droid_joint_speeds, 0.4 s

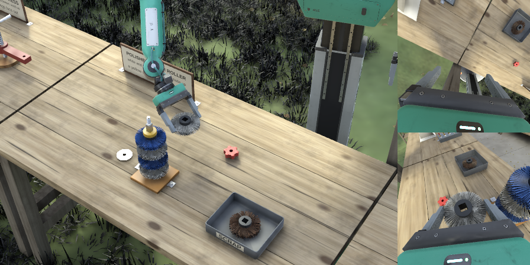R joints 16 81 -61 97 -23 28 -110, 452 -424 154, 42 67 -61, 84 -54 0, 96. L joints 96 57 -84 122 99 -98 66, 475 249 486, 0 0 -100, 0 -100 0, 110. Torso joints 854. Camera 1862 149 1518, -69 -26 -68, -32 95 -3

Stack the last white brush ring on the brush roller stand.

[0.30, 0.26, 0.11, 0.15, -0.31, 0.22, 0.62, 0.22, 0.00, 0.00, 0.00, 0.00, 0.00, 0.00, 0.00, 0.00, 0.000]
